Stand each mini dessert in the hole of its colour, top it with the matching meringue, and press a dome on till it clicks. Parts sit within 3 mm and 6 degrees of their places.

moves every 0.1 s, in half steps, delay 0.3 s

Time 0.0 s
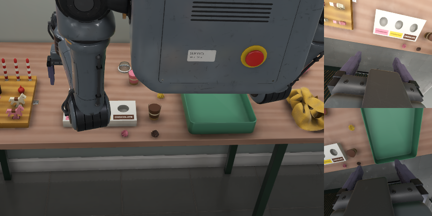C540 R555727571500600500600500509094e588672487 L445724542500600500600500510094e474677457

hold
B501499502
B502497507
B504494515
B506490523
B508487530
B509484537
B511481543
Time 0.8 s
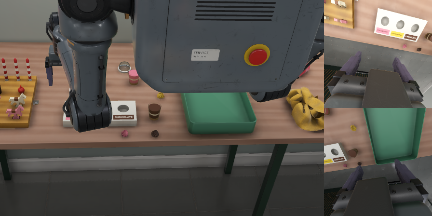C540 R553727573500600500599500513094e588672489 L444724540500600500599500513094e475677456

B513478550
B516476555
B517475561
B518473566
B519470570
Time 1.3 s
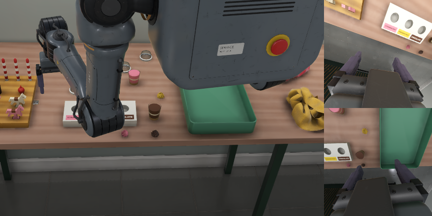C540 R541727581500600500596500528094e589672502 L438724531500600500596500529094e482677453

B521469574
B522468577
B523467579
B523466581
B523465583
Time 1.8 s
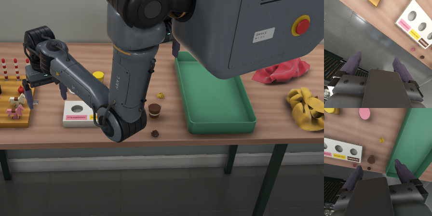C540 R521727589500600500587500550094e585672526 L433724517500600500587500550094e494677451

B523465583
B523466582
B523466582
B523466581
B522467578
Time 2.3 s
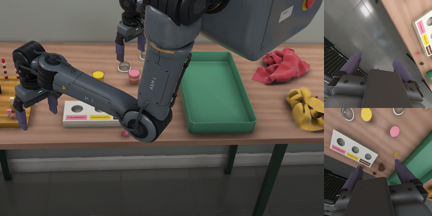C540 R489727591500600500565500576094e573672551 L431724494500600500565500576094e510677452

B521469574
B520470571
B519472568
B518474563
B516476558
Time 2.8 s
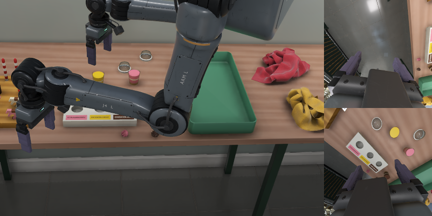C540 R463727585500600500539500592094e554672572 L435724474500600500539500592094e523677458

B514478552
B512480545
B510483539
B508486532
B507489525
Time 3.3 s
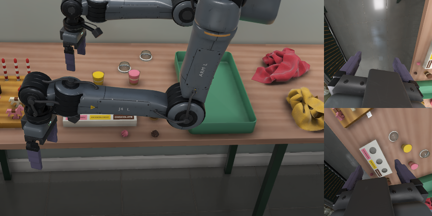C540 R446727576500600500519500598094e536672583 L442724462500600500519500598094e532677465

B505492518
B503496511
hold
hold
hold
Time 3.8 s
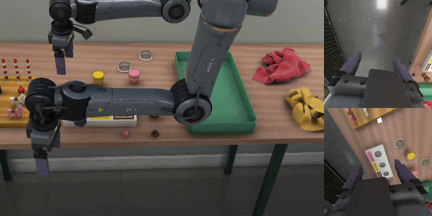C540 R437727569500600500508500600094e526672587 L447724456500600500508500600094e536677470

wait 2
R500502500 L500502500
R500512500e500512500 L500512500e500512500
R500528500e500528500 L500528500e500528500
R500542500e500540500 L502542501e500540500
R500550500e500542500 L500550500e500542500
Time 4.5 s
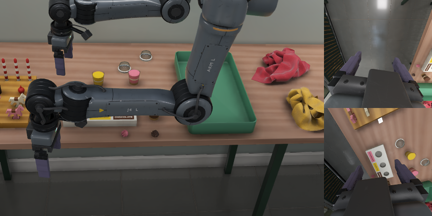C540 R437727569500600500507500600094e526672587 L447724456500600500507500600094e536677470

R500550500e500542500 L500550500e500542500
R500544500e500542500 L500544500e500542500
R500540500e500542500 L500542500e500542500
R500538500e500542500 L500538500e500542500
R500530500e500542500 L500528500e500542500
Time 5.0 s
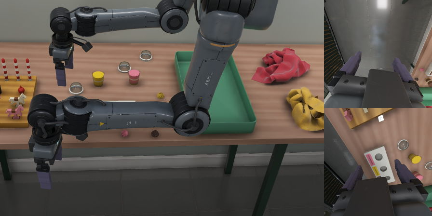C540 R437740569500600500507500600094e525681587 L447737456500600500507500600094e536687470

R500514500e500526500 L500514500e500526500
hold
hold
hold
hold
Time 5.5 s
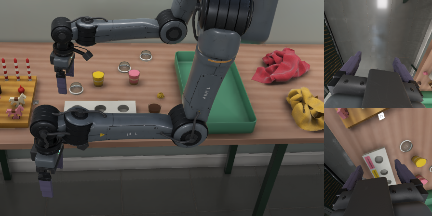C540 R437747569500600500508500600094e526692587 L447744456500600500507500600094e536697470

L500500500 E499500
E488501
E467503
E438505
E408507
E380509
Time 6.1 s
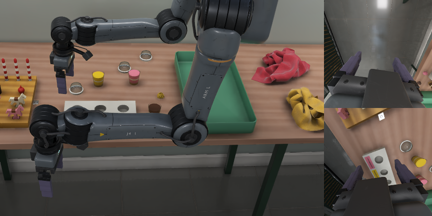C540 R437747569500600500507500600094e525692587 L447744456500600500507500600094e536697470

E359511
E345513
E338513
E340513
E349512
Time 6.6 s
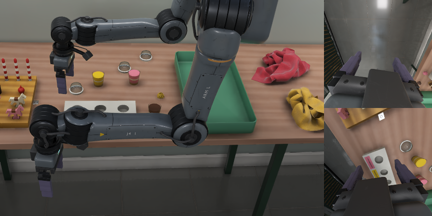C540 R437747569500600500507500600094e526692587 L447744456500600500507500600094e536697470

E366511
E390509
E419507
E451504
hold
